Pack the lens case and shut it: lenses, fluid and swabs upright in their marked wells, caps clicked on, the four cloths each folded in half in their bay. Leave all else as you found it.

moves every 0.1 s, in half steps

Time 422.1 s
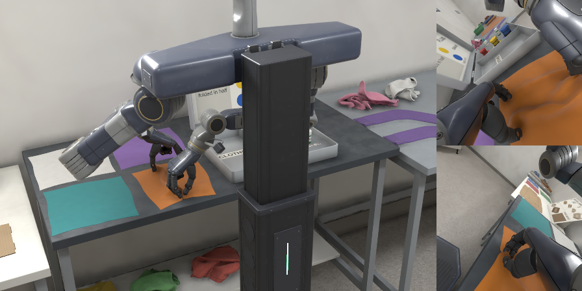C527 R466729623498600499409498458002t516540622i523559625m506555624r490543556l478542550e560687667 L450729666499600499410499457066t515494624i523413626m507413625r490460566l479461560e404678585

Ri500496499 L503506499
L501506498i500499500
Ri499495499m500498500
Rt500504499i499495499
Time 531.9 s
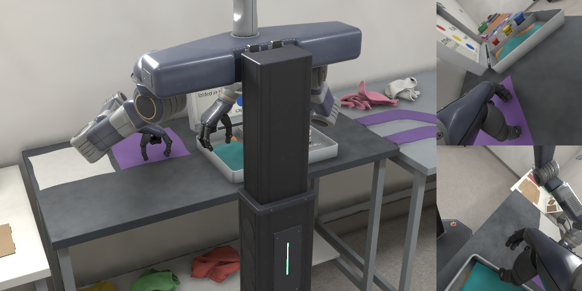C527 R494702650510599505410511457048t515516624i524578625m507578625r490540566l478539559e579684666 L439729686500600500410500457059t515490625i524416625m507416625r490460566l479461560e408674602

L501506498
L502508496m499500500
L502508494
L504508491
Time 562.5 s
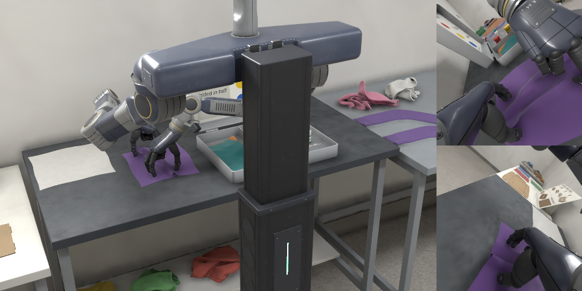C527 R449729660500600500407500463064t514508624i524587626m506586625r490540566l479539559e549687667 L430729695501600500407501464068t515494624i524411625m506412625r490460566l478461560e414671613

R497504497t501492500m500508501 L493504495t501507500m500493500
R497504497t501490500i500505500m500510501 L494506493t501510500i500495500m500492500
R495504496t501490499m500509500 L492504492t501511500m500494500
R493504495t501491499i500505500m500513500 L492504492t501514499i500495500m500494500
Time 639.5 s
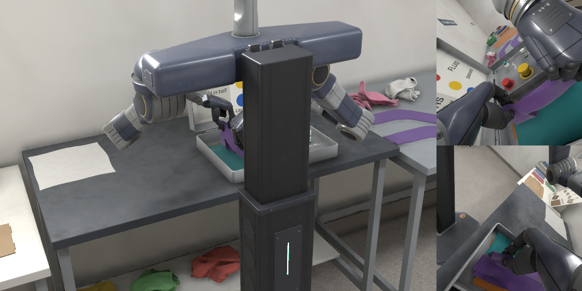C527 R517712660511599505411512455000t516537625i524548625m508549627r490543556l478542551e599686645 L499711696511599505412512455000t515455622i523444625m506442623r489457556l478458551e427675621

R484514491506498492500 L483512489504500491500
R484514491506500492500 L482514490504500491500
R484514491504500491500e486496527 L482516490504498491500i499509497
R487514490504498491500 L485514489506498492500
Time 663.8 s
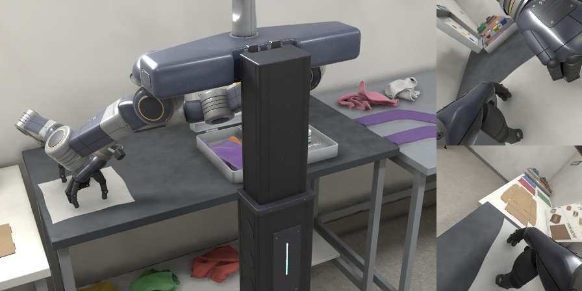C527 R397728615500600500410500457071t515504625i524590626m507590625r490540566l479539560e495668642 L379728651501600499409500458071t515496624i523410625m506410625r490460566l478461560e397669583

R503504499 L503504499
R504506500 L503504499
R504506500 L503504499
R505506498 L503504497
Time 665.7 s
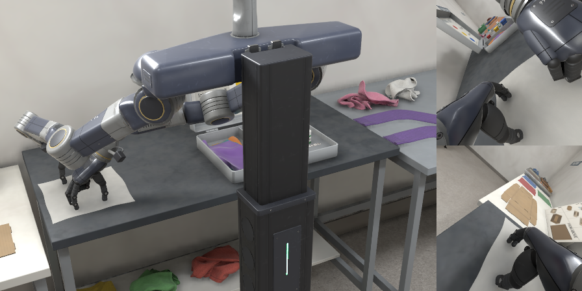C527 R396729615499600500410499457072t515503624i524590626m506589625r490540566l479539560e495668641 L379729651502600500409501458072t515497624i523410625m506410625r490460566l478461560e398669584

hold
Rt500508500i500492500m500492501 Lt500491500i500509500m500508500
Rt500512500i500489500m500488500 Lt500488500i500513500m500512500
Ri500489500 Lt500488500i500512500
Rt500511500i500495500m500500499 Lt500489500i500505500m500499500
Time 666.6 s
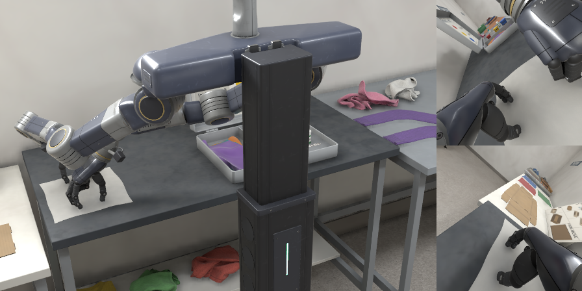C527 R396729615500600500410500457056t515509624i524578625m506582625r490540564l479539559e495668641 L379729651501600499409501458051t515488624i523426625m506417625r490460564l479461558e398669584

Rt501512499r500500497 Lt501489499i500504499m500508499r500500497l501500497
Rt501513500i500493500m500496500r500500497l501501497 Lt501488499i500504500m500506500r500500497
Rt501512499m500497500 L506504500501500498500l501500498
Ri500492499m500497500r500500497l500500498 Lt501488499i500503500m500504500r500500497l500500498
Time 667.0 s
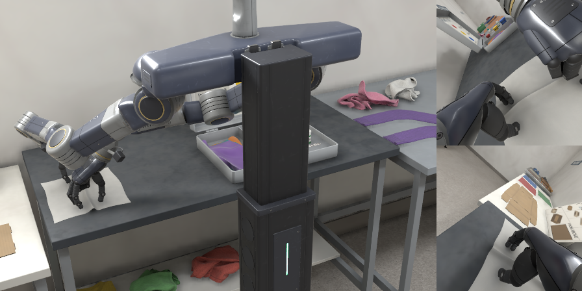C527 R396729615500600500410500457044t515517624i524577626m506576624r490540561l479540555e495667641 L379729651501600499409500458041t515483624i523431625m506424625r490460561l479461555e398669584

Rt501511499i499492499m500496500r500501497l500500498 Lt501490499i500503500m500504500l500500498
Rt500507499i499491499m500496500l500500498 Lt501493499i500502500m500502500r500499497l500500498
Rt500504500i500493500m500498500r500501497l500501498 Lt501494500l500499498
Rt500502500r500501498 Lt500496500r500498499l500499499
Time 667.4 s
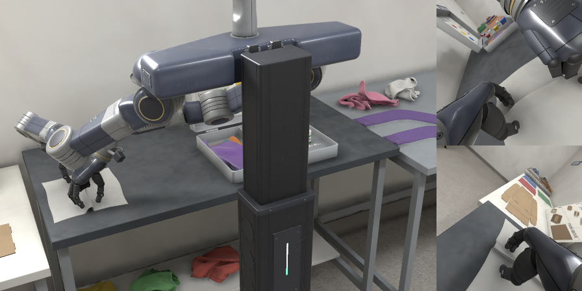C527 R396729614500600500410499457035t515522624i523572625m506572624r490541558l479540553e495668641 L379729651501600499409500458036t515481624i523433624m506427624r490459558l479460553e398669584

Rr500501499l500501499 Lt500497500r500499501l500499501
Rr500501501l500501501 Lt500497500i500500501r500499502l500500502
Rt500505499i500494499m500498500r500500502 Lt500493499i500502500m500502500r500500502
Rt500508499i499493499m500496500r500501500l501500500 Lt501489499i500504500m500504500r500499500l501500500
Ri499492499l500500499 Lt501488498i500504499r500499498l500499498
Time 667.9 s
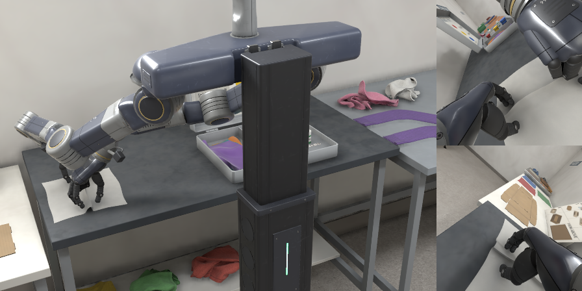C527 R396729614499600500410499457031t515525623i524571625m506571624r490542559l478541553e495668641 L379729651501600499409500458035t515481624i523434625m506428625r490458560l478460554e398669584

R508508501t500507500i499492499m500496500r500501498l500501498 Lt501488498m500503499
Rt500505500i500491499m500497500 Lt501488498i500503499m500503499r500499497l500499498
Rt500504499m500497499r499500498
R504498500500500500500t500504499i500491498m500496499 L503498499500500500500l500499499
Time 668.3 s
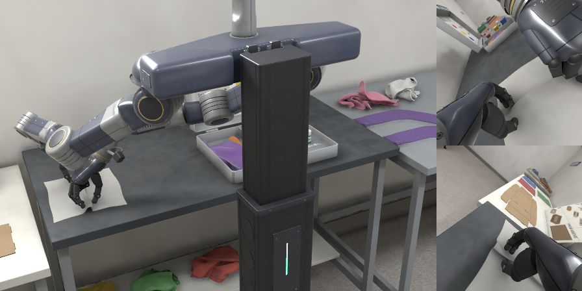C527 R396729614499600500410499457020t516532623i524567625m506566624r490543557l478542551e495668641 L379729651501600499409500458023t515473623i523438624m506432624r490457557l478459552e398669584

Rt500503499i499491498 L503498499t500493499i500502500m500502500
Rm500497500 Lt500495499i500502500m500502500
Rt500502500i500497500m500498500r500501500 Lt500497500i500503500m500502500
Rt500502500m500498500 Lt500497500m500502500
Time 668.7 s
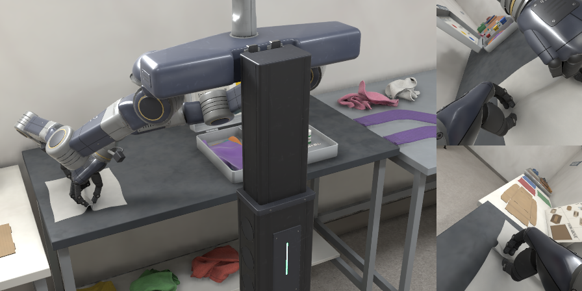C527 R396729614499600499410499457011t516535622i523558624m506563624r489543556l478542551e495668641 L379729651501600499409500458014t516466622i523440624m506434624r490457556l478458551e398669584

Rt499495502i501505502m500501502r501498507l501498506 Li499503500m500503500r499500499
Rt500496501i500503501m500502501r501497510l501497508 Lt500497500
Rt500502500i500500501m500499500r500498507l501498506 Lt499505502i500495501m500501501r500503510l501503508
Rt500498501i500502500m500500501r500500502l500500502 Lt499503501i501497501m500498501r500503510
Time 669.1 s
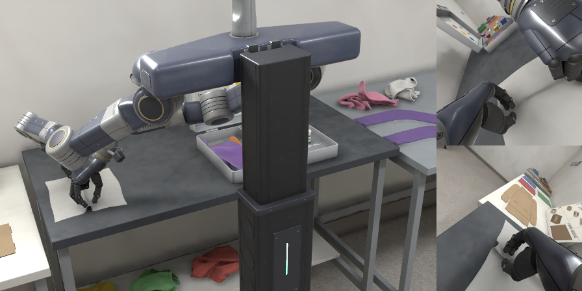C527 R396729614499600499410499457015t515532623i523561625m506563624r490540565l479539558e495668641 L379729651501600499409501458010t516464623i523442624m506437624r490458557l478459552e398669584

Rm500500501r500500502l500500501 Lt499506502i501495502m500500502
Ri500503500 Li501497501m500500501r500500502l500500502
Li501496501r500500501l500500501
hold
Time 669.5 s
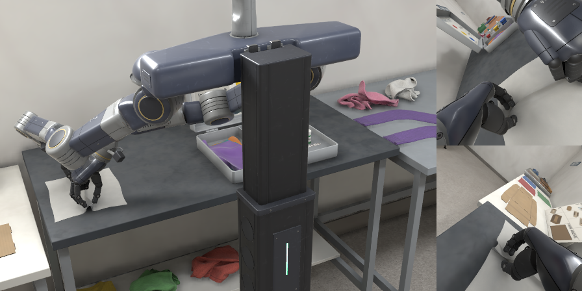C527 R396729614499600500410499457017t515531624i524563625m506563625r490540566l479539559e495668641 L379729651501600499409501458017t515469624i524437625m506437625r490460566l478461559e398669584

Rt500497501i500501501m500501500 Lt500503500i500496500m500499500
R503498499 L503498499t500504500i500496500
R503496499t500495501i500502500m500503500 Lt500507500i500493500m500496500
R504496500500502500500m500502500 L503494499502502501500i500496500
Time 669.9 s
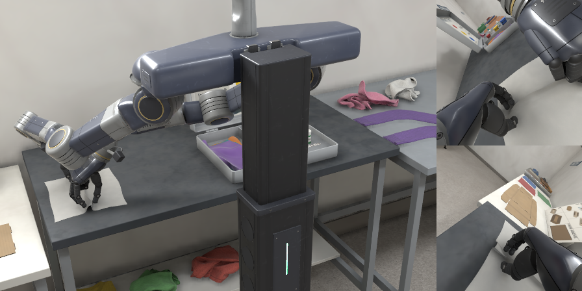C527 R396729614499600499409499458022t515528625i524564626m506565625r490540566l479539559e495668641 L379729651501600499409501458025t515473624i524432625m506434625r490460566l478461560e398669584

R504494500t500496500i500503500m500503500 L505492498t500508500i500497500m500495500
R503496499502502501500i500503500m500503500 L507494499502502501500t500503500
R501496498502504501500i500503500 L509496499500504500500t500503500i500497500m500496500
R502496496500504500500t500496500i500505500m500505500 L508496501500504500500m500497500
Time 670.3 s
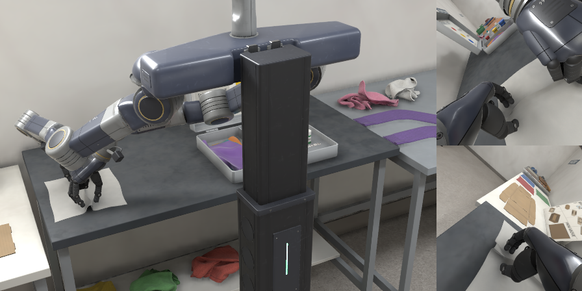C527 R395728614499600500408499460028t515525625i524568625m506568625r490540566l479539559e495668641 L380728651501600500408501460033t515478624i524429625m506430625r490460566l478461560e398669583

R499496497500504500500t500498500i500503500m500503500 L508498501500504500500m500497500
R499498497500504500500t500496500i500504500m500504500 L508498501
L507498499500502500500
L507500499
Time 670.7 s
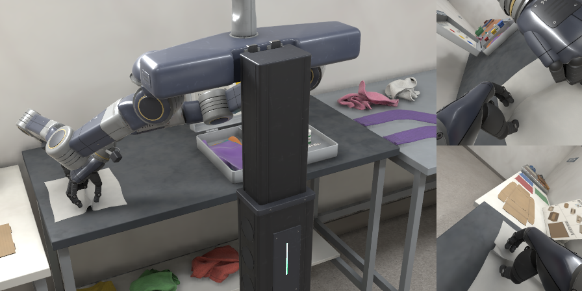C527 R395728614499600500408499462036t515522625i524572625m506572625r490540566l479539559e494667641 L381728652501600500408501462036t515478624i524428625m506427625r490460566l478461560e398669584

R503498499
hold
hold
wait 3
R503500499
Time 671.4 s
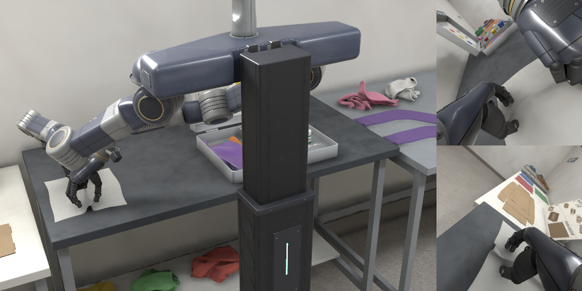C527 R395728614499600500408499462036t515521625i524572625m506573625r490540566l479539559e494667640 L381728652501600500408501462036t515478624i524428625m506427625r490460566l478461560e398669584

R503504499 L503502499
R505506498 L503504499
R505506498 L503504499
R504506500 L503504499
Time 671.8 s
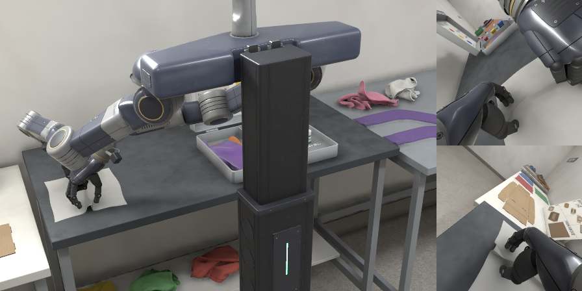C527 R395729614499600500408499462037t514521625i524572625m506573625r490540566l479539559e494667640 L381729652501600500408501462036t515479624i524428625m506427625r490460566l478461560e398669584

R504508500 L503508499
Rt501507500i500495500m500495500 Lt500495500i500505500m500505500
hold
Ri500495500m500495500 L503506499
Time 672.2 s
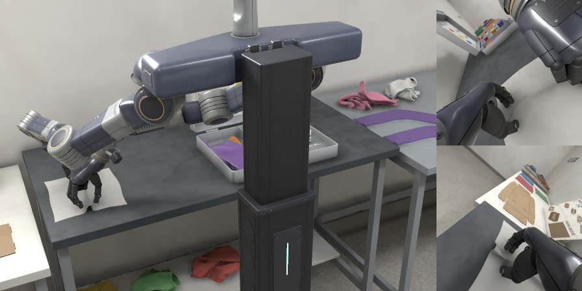C527 R395729614499600500408500462031t514523625i524568626m506568625r490540566l479539559e494667639 L381729652501600500408501462033t515478624i524429626m506432625r490460566l478461560e398669585

Rt501503500i500494500m500495500 Lt500499500i500501500m500505500
R503506499t501502499i500495500m500495500 Lm500505500
Ri500494500m500495500 Lm500505500
Ri500494500m500495500 Lm500505500
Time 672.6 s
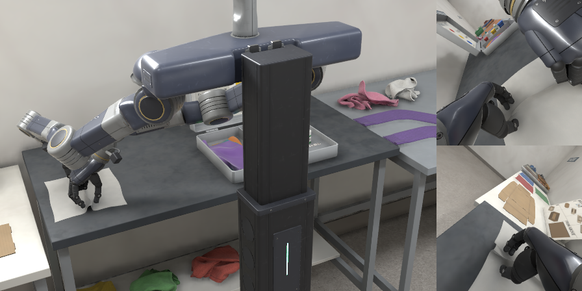C527 R395729614499600500408500462026t514522625i524563626m506563626r490540566l479539559e494667639 L381729652501600500408501462029t515477624i524429626m506437625r490460566l478461560e398669585

Ri500494500m500495500 Lm500505500
Ri500493500m500495500 L502504496m500505500
Rm500494500 Lm500505500
Ri500498499m500494500 Lm500506500
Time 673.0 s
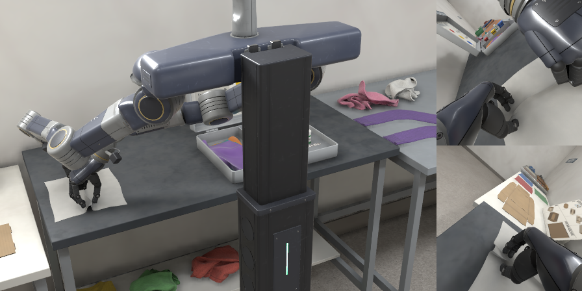C527 R394729614499600500408499462018t515525624i524559627m506556626r490540566l479539559e494667639 L381729652501600500407501462027t515477624i524430626m507440626r490460566l478461560e398669584

Rm500494499 Lt500496500i499503500m500502499
Rm500494499 Lt501491499i499505499m499504498r500499498l501500498
Rm500495500 Lt501487497i499507498m499505497r500500497l501500497
Rm500496500 L501506498i499508498m500505498
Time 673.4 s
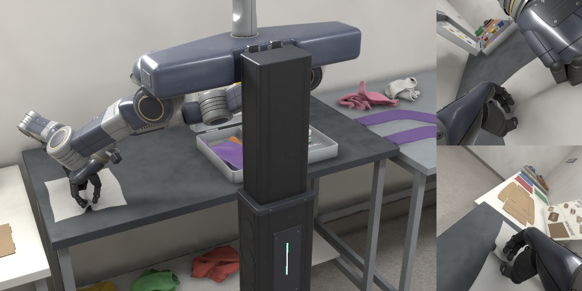C527 R394729614499600500408499462016t515524624i524560626m506550625r490540566l479539559e494667640 L380729652501600500408501462016t515471623i523435624m506445624r490460564l479461558e398669584

R506506500t500503500i500498499m500501500 L504504500t501490498r500500497l501500497
Rt501508499i499495499m500499499r500500499 Lr500500497
Rt501512498i499493498m500497498r500500497l501500497 Li500502500m500501500l501500498
R504508500t501513497i499493498 L501502498t500498500i500502500m500502500r500500497l500500498
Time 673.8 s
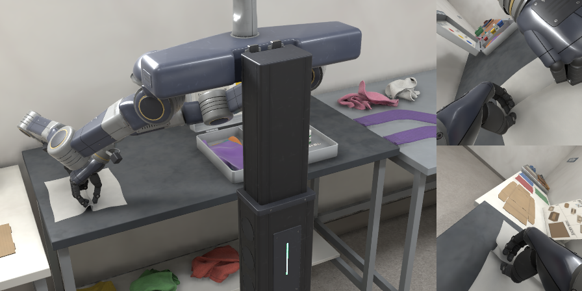C527 R395729614499600500408499462009t515527624i523554624m506547624r490540565l479539558e494667639 L381730652501600500408501462005t516463622i523438624m506448623r490460561l479461555e398669584

R503506499m500496498r500500497 L501504498t500498500i500502500l500500498
Rt501512498r500500497l501500498 Lt500498500i500502500m500503500r500499497l500500498
Ri500498500l500500498 Lt500497500i500503500r500499497l500499498
Rm499497499r500500497l500500498 Lm499503499
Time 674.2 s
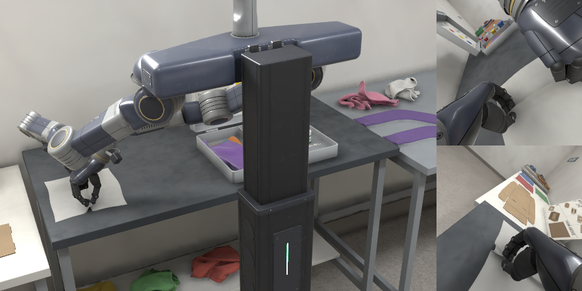C527 R395729614499600500408500462002t515533623i523551624m507547624r491540561l479539555e494667639 L381730652501600500408501462003t516462622i523439624m506449624r490459558l479460552e398669585

R503506499t501508498i500498500m499496499r500500497l500500498 Lt500497499i500504500r500499498
R503506499t501508498i499498500l500501498 Lt500496499m500504499l500499499
Rt501509498i499498500m500495499r499501497l500501498 Li500504499m500504499r500499499
Ri499498500l500501498 Lr499499499l500499499
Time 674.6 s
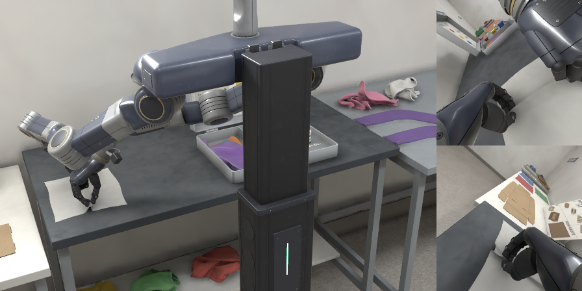C527 R395729614499600500408499462001t515532624i522550624m506546624r490540558l479540553e494667639 L381729652501600500408501462002t516462623i524440625m506450624r490458556l478459551e398669585

Ri500497499 Lt500495499i499505499m499504499r499498499
Rt501511497m499496498r500501499l500501499 Ll500499500
hold
Rr500501499l500501499 Lt501494498i500504499m500505498
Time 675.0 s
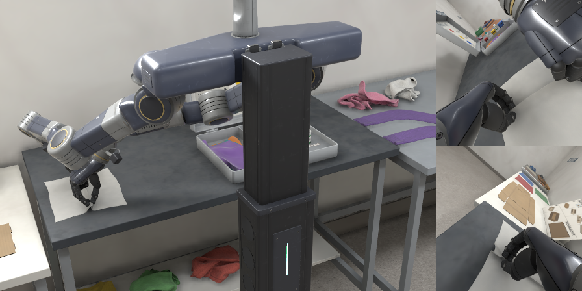C527 R395729614499600500408499462000t515532624i523549624m506546625r490541557l478541551e494667639 L381729652501600500407501462000t515461623i523444624m506450625r490457556l478458551e398669585

Rr500501499
hold
Rr500502499
Rt501512497 Lt500494498m500506498
Rt502517495i499495499m499493496 Lt501488496i499504499m499509497
Rt502519494i499495498m499492496 Lt501487495m499509496
Ri498494498 Lt501486495i499504499m499509496
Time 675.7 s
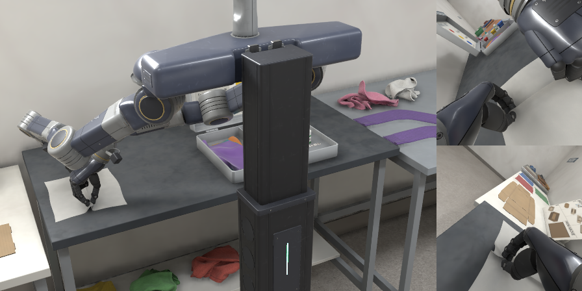C527 R395729614499600500408499462000t515532624i523548624m507546625r490543556l478542551e494667639 L381729652501600501407501462000t516461623i523447623m506451625r490457556l478458551e398669584

R504504500t502519494 L499504497i499504499m499509496
R504502500 L499500497t501486495
R504498500m498492495 L502498496m499510496
R504496500t502519493i499494497 L501494498m500510495
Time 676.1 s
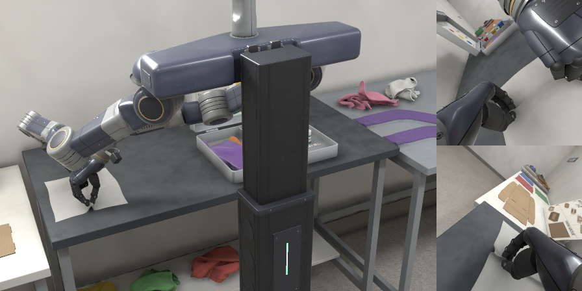C527 R395729614499600500408500462000t515533624i522548624m507546625r490543556l478542551e494667640 L381729652501600500408501462000t516461623i522447624m506451625r490457556l478458551e398669584

R504492500 L503492499t501486494
R504486500 L503486499t501485494i500505498
R504484500 L503484497m498510495
R503484497 L503484497
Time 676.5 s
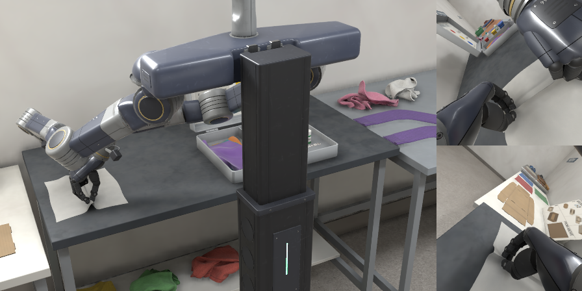C527 R395727614499600500408499462000t515533624i523548624m508546625r490543556l478542551e494667641 L381727652501600500408501462000t516461623i523448624m504452625r490457556l478458551e398669584

R503482497 L503484499
R504484500 L504482502
R504486502 L504484500
R503488499 L503488499
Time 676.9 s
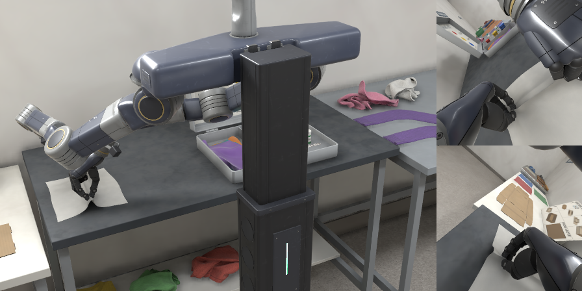C527 R395724614499600500408499462000t515534624i523548624m508546625r490543556l478542551e494666642 L381724652501600500408501462000t517460623i523448624m503454624r490457556l478458551e397668583

hold
hold
hold
hold
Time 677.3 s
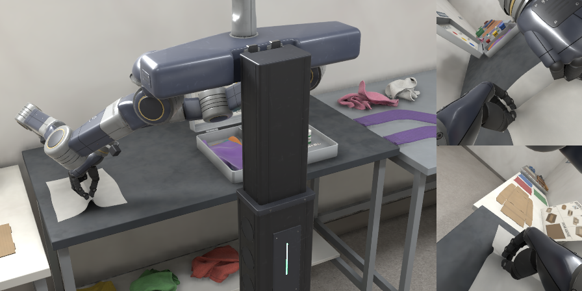C527 R395723614499600500408499462000t515534624i523548624m508546625r490543556l478542551e494666642 L381723652501600500408501462000t517460623i523448624m503454624r490457556l478458551e397668583

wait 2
R504496500t501519494
R506494500t501514496i499499499m498497497r500498502l500499501
R506494500500498500500t500502499i501510501m499510499r500498504l501498505 L503496499
R506496500t500502500m499510500r500498509l501497506 L503494499
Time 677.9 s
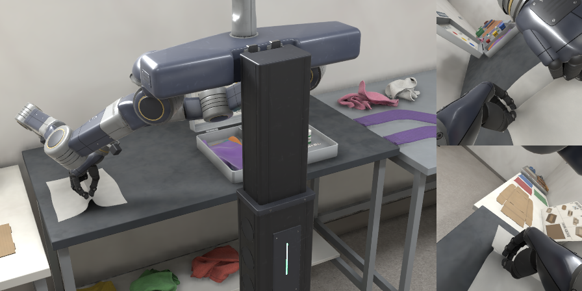C527 R395723614500600500408500461001t516536623i523553624m506551624r490541558l478540553e495666643 L381723652501600500408501462000t517460623i523448624m503454624r490457556l478458551e397668583

R504500500t499491500i501517501m499519500r500499505l501498507 L503492499
R504504500t499495501i500507501m500509501
R505506498t500490501i500510501m500511501r500500502 L503494497
R504506500t500495500i500505500r500499503 L505494498
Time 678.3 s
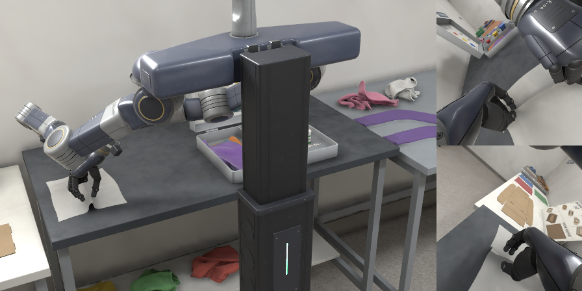C527 R395724614500600500408500461022t515528624i524565626m506566625r490541564l479539559e495667643 L381722652501600500408501462000t517460623i523448624m503454624r490457556l478458551e397668583

R504506500m500504500r500500502l500501501 L504494500
R504506500r500500502 L503494499
R503506499 L503494499
R503506499 L503494499
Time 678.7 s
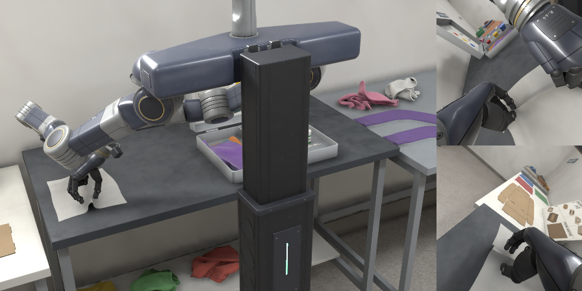C527 R395726614500600500408500461028t515526624i524568625m506568625r490541566l479539560e495667642 L381721652501600500407501462000t517460623i523448624m503454624r490457556l478458551e397668583

R503506499
R504506500 L503494499
R505506498 L503494499
R504506500 L503494499
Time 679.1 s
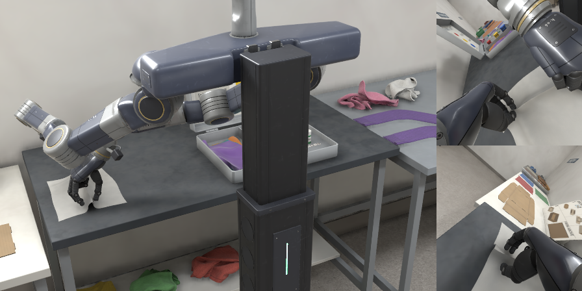C527 R396727614499600500408499461028t515526624i524568625m506568625r490541566l479539560e495668641 L381720652501600500408501462000t517460623i523448624m503454624r490457556l478458551e397667583

R503506499
R503504499
R504502500
hold
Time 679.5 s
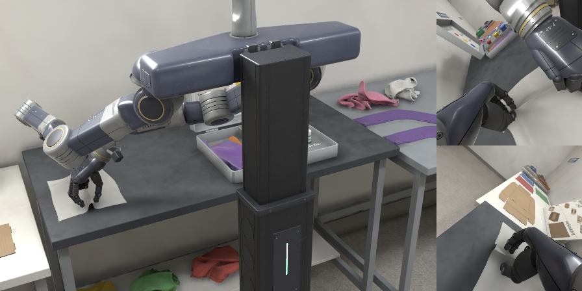C527 R396729614500600500408500461028t515526624i524568625m506568625r490541566l479539560e495668641 L381720652501600500408501462000t517460623i523448624m503454624r490457556l478458551e397667583

R503500499
hold
hold
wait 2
Rt500503500i500496500m500496500
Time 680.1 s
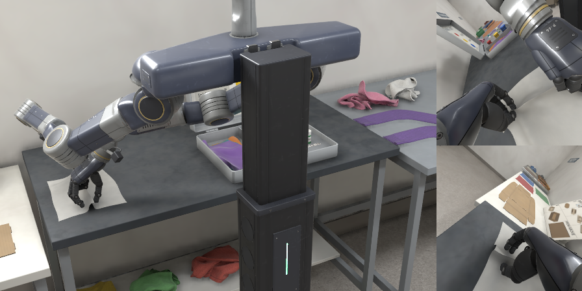C527 R395729614500600500408500461028t515526624i524568625m506568625r490541566l479539560e495668641 L381720652501600500408501462000t517460623i523448624m503454624r490457556l478458551e397667583

R503498497t500504500m500495500
Ri500495500
R503498499t500504500i500495500m500495500
Ri500495500m500495500
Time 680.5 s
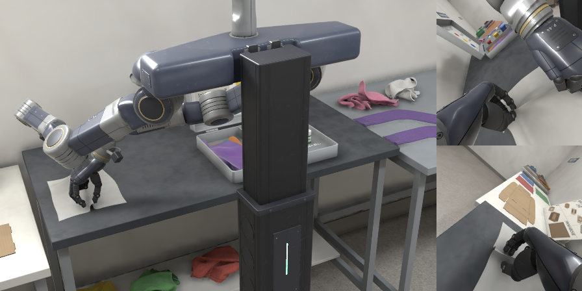C527 R395729614500600500408500461017t515530624i524562625m506562625r490541566l479539560e495668640 L381720652501600500408501462000t517460623i523448624m503454624r490457556l478458551e397667583

Rt500503500i500495500m500495500
Rt500503500i500495500m500495500
Rt500503500i500495500m500495500
Rt500504500i500495500m500495500
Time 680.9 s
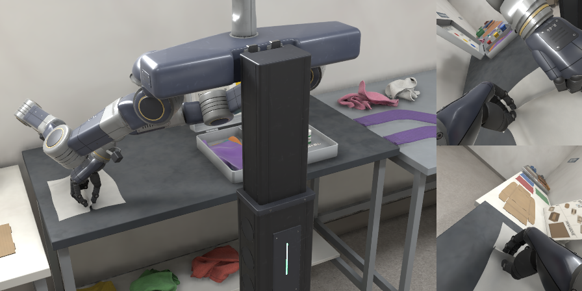C527 R395729614500600500408499461008t515534624i524556625m506556625r490541566l479539560e495668640 L381720652501600500408501462000t517460623i523448624m503454624r490457556l478458551e397667583

Ri500495500m500495500
Rt500504500i500495500m500495500
Rt500504501i500494500m500495500
Rt500504500i500494499m500494500
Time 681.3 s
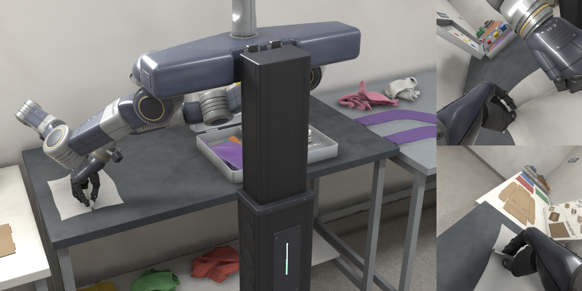C527 R395729614500600500408499461000t515536625i525552626m506551626r490541566l479539560e495668640 L381720652501600500408501462000t517460623i523448624m503454624r490457556l478458551e397667583

Rt500506500
Rt500507499i499497499m500497499
Rt500510497i498495498m499495497r500500499
Rt501515495i497493497m499492495r500500497l500500497
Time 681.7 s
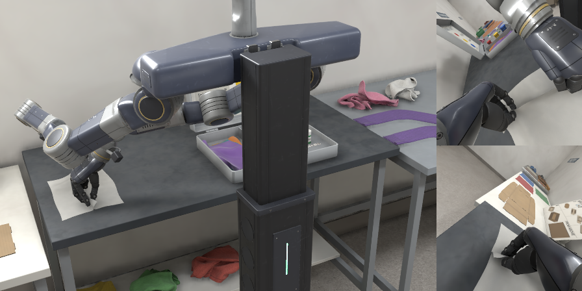C527 R395729614499600500408499461000t515536626i524549625m507551627r490541566l479539560e495668640 L381720652501600500408501462000t517460623i523448624m503454624r490457556l478458551e397667583

Rt501517494i497492497m499491495l501500497
Rr500500497
Rr500500497l501501498
Rl500500498
Rr500500497l500500498
Rr500500497l500500498
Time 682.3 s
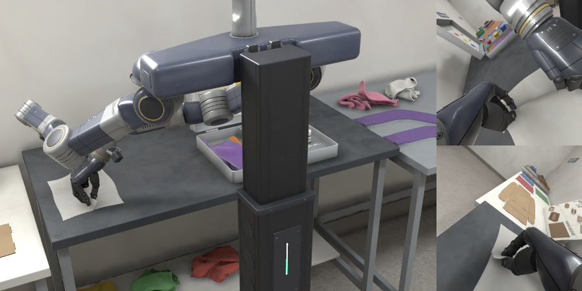C527 R395729614499600500408499461000t515535626i524549625m508550627r491540561l479540555e495668640 L381720652501600500408501462000t517460623i523448624m503454624r490457556l478458551e397667583

Rl500501498
Rr500501497l500501498
Rl500501498
Rl500501498
Rr499501499
Rt501520494i497492497m498490495
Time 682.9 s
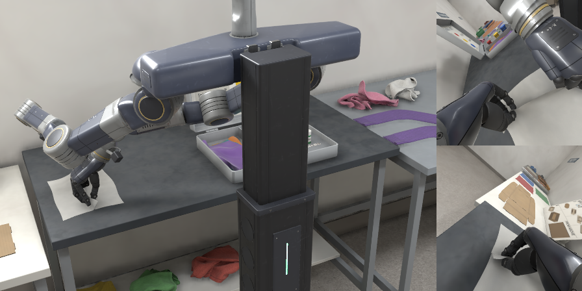C527 R395729614500600500408499461000t515535626i524549625m508550627r490541557l478541551e495668640 L381720652501600500408501462000t517460623i523448624m503454624r490457556l478458551e397667583

R503494499t502524492i497490496m497488494r499501499 L503496497
R504488500t502525491r500501499 L503494497
R504478500m498487493 L503492499
R504470500500498500500 L503486499
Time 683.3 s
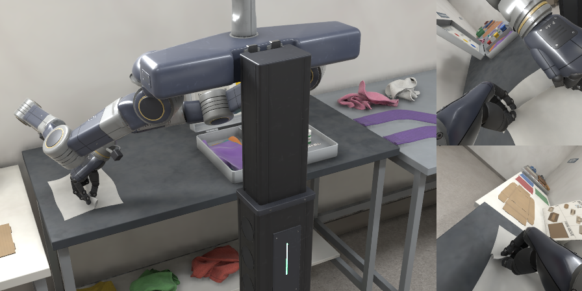C527 R395727614499600500408499461000t515536626i525548625m502549627r490542556l478542551e495667641 L381720652501600500408501462000t517460623i523448624m503454624r490457556l478458551e397667582

R504462500 L504480500502500501500
R504454500 L505472498
R509446499 L506460496
R511440500e501482524 L508448497500498500500e490482493
